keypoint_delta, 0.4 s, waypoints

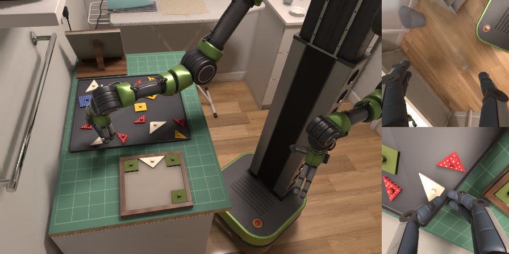R -286 816 701, 0 100 0, 78 0 -62, 10, tips 0 -14 146, 12 13 147, -12 13 147. L 438 850 538, -12 90 -42, 55 41 73, 126, tips 0 75 145, 12 -74 147, -12 -74 147. Base. Camera 870, 3 73 68, 100 -5 0

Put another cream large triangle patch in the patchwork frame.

R478509518498499505501499496t500500500i500500500m500500500 L500500500501500500500500500 B500500500
